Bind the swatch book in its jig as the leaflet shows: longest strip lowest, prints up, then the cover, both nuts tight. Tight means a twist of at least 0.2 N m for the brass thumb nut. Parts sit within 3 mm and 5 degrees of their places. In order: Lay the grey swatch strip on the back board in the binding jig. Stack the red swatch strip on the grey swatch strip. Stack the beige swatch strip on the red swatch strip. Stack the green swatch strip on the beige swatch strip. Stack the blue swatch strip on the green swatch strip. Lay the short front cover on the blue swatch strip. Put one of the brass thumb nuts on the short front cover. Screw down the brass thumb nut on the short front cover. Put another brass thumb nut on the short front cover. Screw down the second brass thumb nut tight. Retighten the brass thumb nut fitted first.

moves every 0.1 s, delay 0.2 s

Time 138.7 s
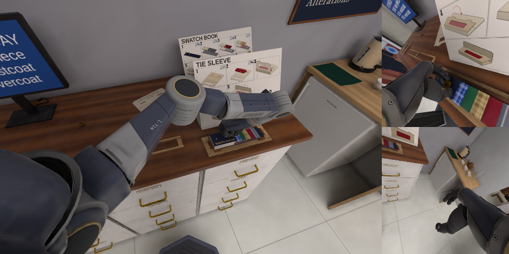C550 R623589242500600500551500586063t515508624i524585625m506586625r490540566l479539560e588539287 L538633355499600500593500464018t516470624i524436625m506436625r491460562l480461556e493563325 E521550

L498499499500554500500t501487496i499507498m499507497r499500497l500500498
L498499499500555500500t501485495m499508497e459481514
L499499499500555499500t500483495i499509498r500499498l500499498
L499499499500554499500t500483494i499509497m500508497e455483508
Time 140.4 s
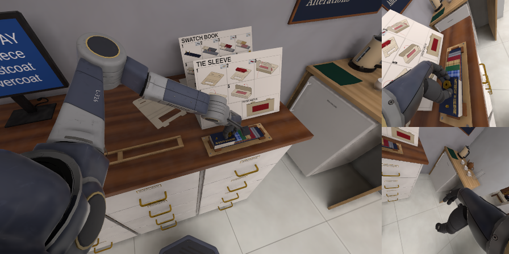C550 R624588242500600500551500586063t515508624i524585625m506586625r490540566l479539560e588539287 L538633355500600500429500430024t516472624i524433625m506433625r491459557l478460552e449544335 E521550

Lm501499500r500500505
L499500499500498500500i500499500r500500504l500500502
L499499499500487500500r500501503l501500502
L500499498500473500500r500500502e516507502
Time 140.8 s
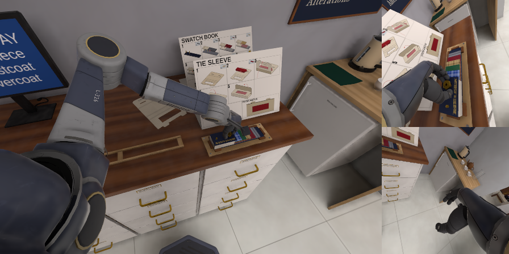C550 R624588242500600500551500586063t515508624i524585625m506586625r490540566l479539560e588539287 L538633355500600500429499429026t515474624i523432625m506432625r490459563l478461557e449544335 E521550

L501500498500460500500e532508501
L501500500501450500500r500500501l500500501
L501499500501446500500e547513496
L500499499500445501500
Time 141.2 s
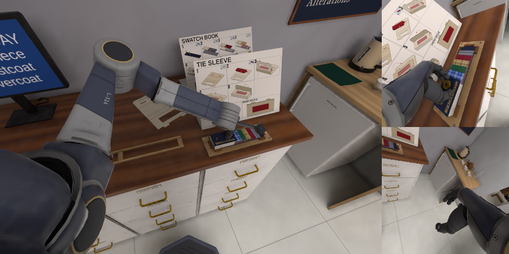C550 R624589242500600500551500586063t515508624i524585625m506586625r490540566l479539560e589539287 L538633355500600499468499405027t515474624i524432625m507432625r490460566l479461559e456547335 E521550

L499499499500445501500e549517489
L499499499500445501500
L499499499500445500500e542520484
L498500499500446501500
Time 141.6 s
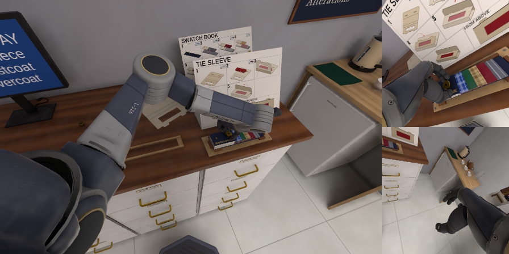C550 R624589242500600500551500586063t515508624i524585625m506586625r490540566l479539560e588539287 L538633355500600500549500413027t515474624i524432625m507432625r490460566l479461559e475553333 E521550

L498500499500455501500
L498500499500466500500t500498500i500503500m500504500
L498499499500481500500t500497500i500504500m500505500
Li500504500m500502500
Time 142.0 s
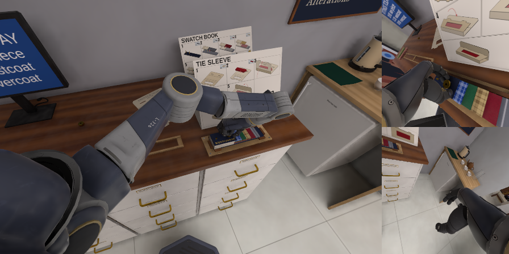C550 R623588242500600500551500586063t515508624i524585625m506586625r490540566l479539560e588539287 L538633355500600500595500468027t515474624i524432625m507432625r490460566l479461559e491562326 E521550

Lt500497501i500504500m500499500
Li500499500
Lt500498499i500502499m500503499
Lt501490497i499506499m499507498r500500497l500499498
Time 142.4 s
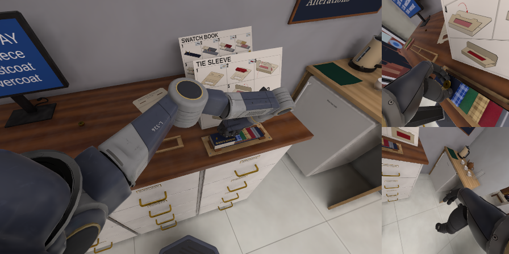C550 R623588242500600500551500586063t515508624i524585625m506586625r490540566l479539560e588539287 L538633355500600499598500478022t515471624i524436625m507434625r490460566l479461559e494564324 E521550

Li499507499l501500497
L498499500500502500500t501488497i499508498m500507498r500500497l501499497
L498499499500513500500t501487496r500500497l501499497e493491504
L499499499500527499500r500500497
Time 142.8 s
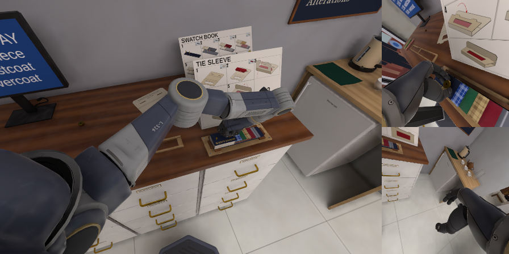C550 R623588242500600500551500586063t515508624i524585625m506586625r490540566l479539560e588539287 L538633355500600499597500478019t516470624i524436626m506436625r490460563l479461557e494563324 E521550

L499500499500541499500t500488496r500500497l500500498
L499500499500550499500t500490497i499506498m499505498r500500497l500500498e466484518
L499499499500554500500l500500498
L499499499500554500500t501488497i498507498m500506498r500499497l500499498e459481514
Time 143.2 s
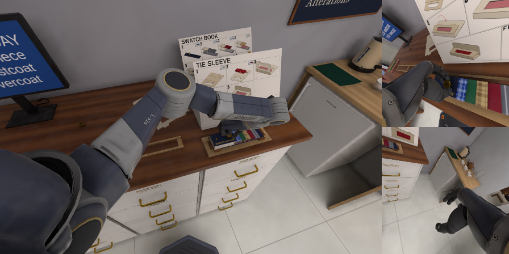C550 R623590242500600500551500586063t515508624i524585625m506586625r490540566l479539560e588539287 L538634355500600500576500435018t516469624i524437625m507436625r490460560l479460554e487560328 E521550

Re499502501 L498499499500554499500t501485496m500507498e457480511
L498500499500554499500t501484495i499508497m500507497l500499499
L498500498500555500500t501483495i499509498m500508497r499499499l500499499e454487505
L498500498499553500500t501484495
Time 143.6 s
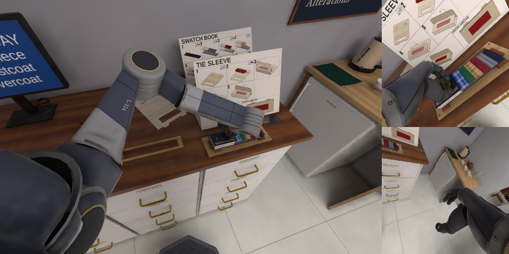C550 R624589242500600500551500586063t515508624i524585625m506586625r490540566l479539560e589539287 L538633355500600500504500400018t515470624i523437625m506437625r490459557l479459552e470551334 E521550

L498499498499545499500r500499499e465492500
L499499499500534499500t500489497i499507498m500506498
L499500499500519499500t500496499i500502499m500502499
Lt500501500i500499500m500499500r500501500
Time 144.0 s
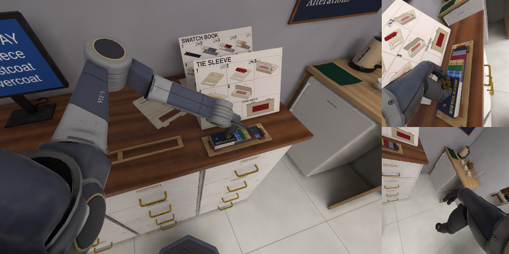C550 R624589242500600500551500586063t515508624i524585625m506586625r490540566l479539560e589539287 L538633354499600500436499423017t516469624i524437626m506437625r490458556l478458551e452546335 E521550

Lt500502500i500497500m500498500
Lt500503500i500497500m500497500
Li500497500
Lm500498500
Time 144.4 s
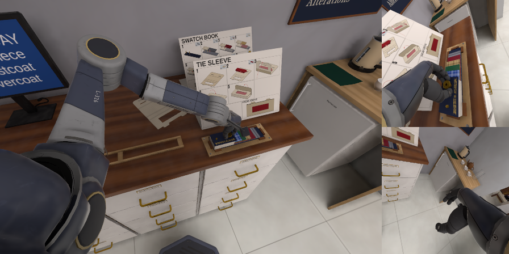C550 R624589242500600500551500586063t515508624i524585625m506586625r490540566l479539560e589539287 L538633354500600500429500430022t516472624i524435626m506435625r490459556l478458551e448545335 E521550

Lt500501500r500500503l500501503
Lr500501504
Lr500501507l501502506
hold
Lt500501500r500500504l500500503
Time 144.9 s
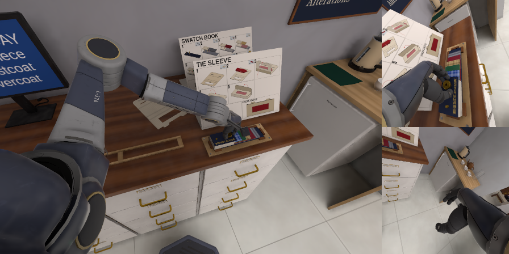C550 R624589242500600500551500586063t515508624i524585625m506586625r490540566l479539560e589539287 L538633354500600500429500430026t516474624i524432626m506432625r490459559l478459553e448545335 E521550

Ll500500502
L499499499500498500500r500500502
L499499499500487500500
L500499499500473500500l500500501e518504501
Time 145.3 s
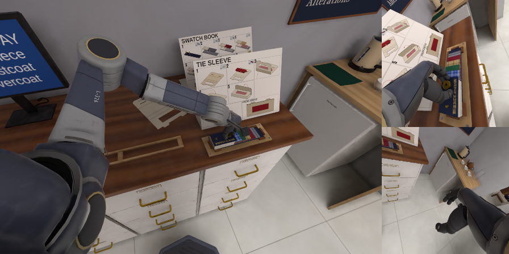C550 R624589242500600500551500586063t515508624i524585625m506586625r490540566l479539560e589539287 L538633354500600500429500430027t515474624i524432626m506432625r490460564l478460558e448545335 E521550

L501499499500459500500
L500499500500450500500e542510499
L500500499500446501500
L500500499500445501500e552514492
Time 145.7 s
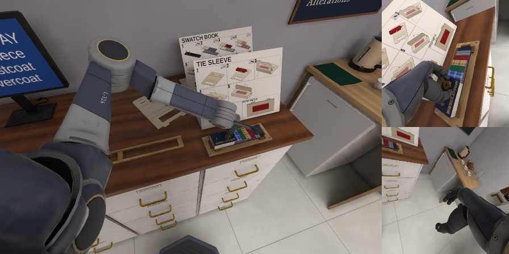C550 R624588242500600500551500586063t515508624i524585625m506586625r490540566l479539560e589539287 L538633355500600499460499408027t515474624i524432626m506432625r490460566l478460559e456547335 E521550

L500500499500445501500
L499499499501445501500
L498500499500445501500e542522484
L498500499500447501500
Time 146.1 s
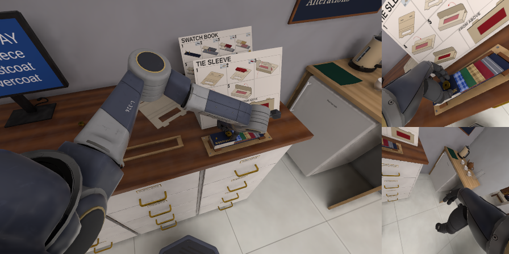C550 R624588242500600500551500586063t515508624i524585625m506586625r490540566l479539560e588539287 L538632355501600500539499408027t515474624i524432626m506432625r490460566l478460559e475553333 E521550

L499499499500455500500e533516482
L498499499500466500500t500497500i500505500m500504500
L498500499500481500500t500496500m501500500
hold
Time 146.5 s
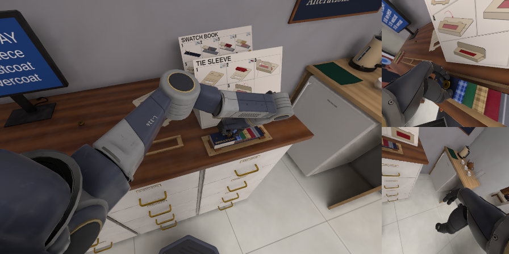C550 R623588242500600500551500586063t515508624i524585625m506586625r490540566l479539560e588539287 L538633355500600500593500462027t515474624i524432626m506432625r490460566l478460559e491561326 E521550

Lt499497501i499501500m500499500
Lt500498500i499504499m499503500
L499499499500500500500t501491497i499508498m499507498r500499498l501500498
L499499499500502500500i499507498r500500497
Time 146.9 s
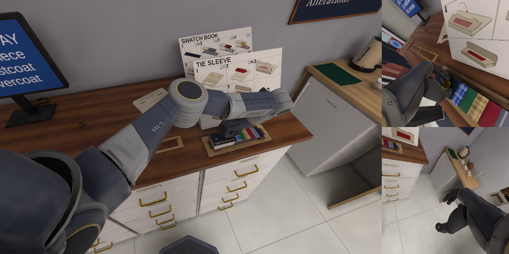C550 R623589242500600500551500586063t515508624i524585625m506586625r490540566l479539560e588539287 L538633355500600500598500478022t515471625i524435626m507432625r490460566l478460559e494564324 E521550

L499499499500514500500t501491497i499507498l501500497
L499499499500528500500t501489497i498509497m500507498r500500497e482490511
L498499499500540499500t500488497i498510497r500500497l500500498
L498499499500549499500r500500497l500500498e466481518
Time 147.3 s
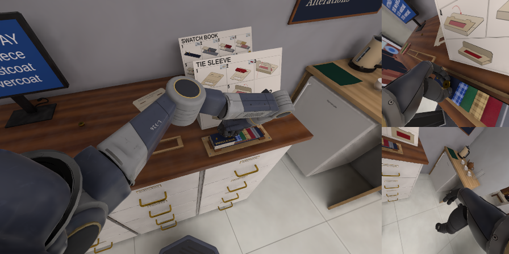C550 R623589242500600500551500586063t515508624i524585625m506586625r490540566l479539560e588539287 L538633355500600500593500464018t516469624i524437626m506435625r490460563l479460557e493563324 E521550

L498499499500554500500t500486496r500500497l500500498
L498499498500555500500t501484496m500506498l500499498e459481514
L498499498500554500500r500499497l500499498e458481511
L498499498500554500500t500486496l500499498
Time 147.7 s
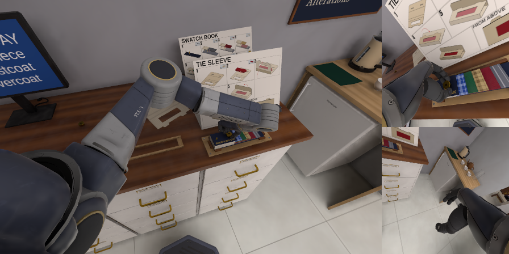C550 R624589242500600500551500586063t515508624i524585625m506586625r490540566l479539560e589539287 L538633355500600500544500410018t515470624i523438625m506436625r491460559l479460554e479555332 E521550

L498500499499555499500t500488496i499508498m500505498r499499498l500499498e451488506
L497500499499553499500t500490497i499507498r499499499
L497499499500545499500t500491497m500504498e465492500
L498499500500534499500t500493498i499505499m500503499
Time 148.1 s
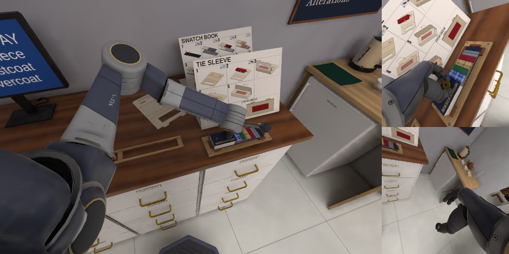C550 R624589242500600500551500586063t515508624i524585625m506586625r490540566l479539560e589539287 L538633354499600499463499407018t515470624i524437626m506436625r490459557l478459552e459549335 E521550

L499499500500519499500t500498500i500502500m500501500
Lt500501500i500499500m500499500
Lt500502500i500498500m500498500
Lt500503500i500497500m500497500
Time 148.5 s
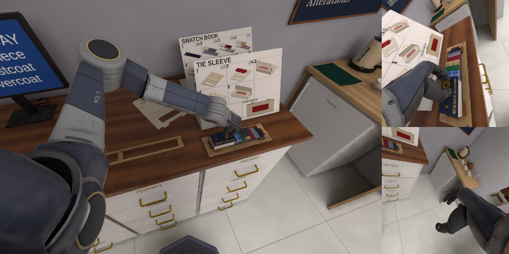C550 R624589242500600500551500586063t515508624i524585625m506586625r490540566l479539560e589539287 L538634354500600500428500430020t516471624i524437626m506435625r490459556l478458551e448546335 E521550

Li500497500m500497500
hold
Li500497500r500500503l500502504
Lr500501504l500501503
Lr500501507l501503504
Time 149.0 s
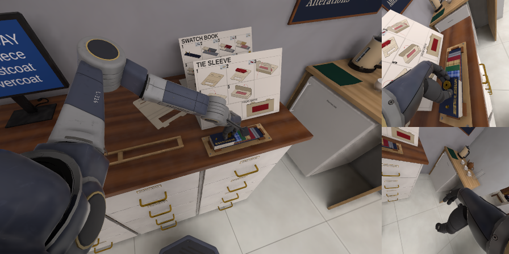C550 R624589242500600500551500586063t515508624i524585625m506586625r490540566l479539560e589539287 L538633355500600500429500430026t515474624i524433626m506432625r490459556l478458551e448546335 E521550

Li500500499l501501505
Lr500500504
Lr500500502
L499500499500498500500r500500502l500500501
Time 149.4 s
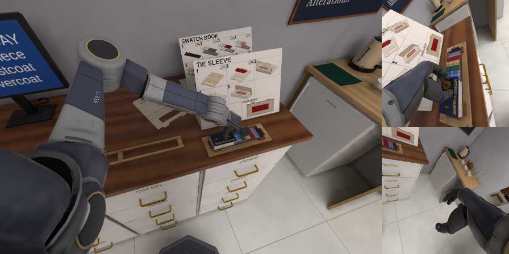C550 R624589242500600500551500586063t515508624i524585625m506586625r490540566l479539560e589539287 L538633355500600500429500430027t515474624i524431626m506432625r490460563l479461557e448546335 E521550

L499500499500487500500l500500501e511500500
L500499498500473500500
L500499499500459500500e531509501
L500499500500450500500
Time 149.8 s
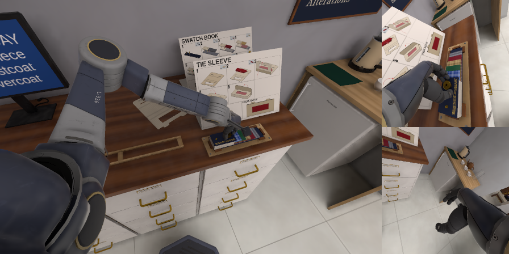C550 R624589242500600500551500586063t515508624i524585625m506586625r490540566l479539560e589539287 L538633354500600499435500424027t515474624i524432625m506432625r490460566l479461559e450546335 E521550

L501499500500446501500e549513496
L500500499500445501500
L500500499500445501500e549517489
L499500499500445501500
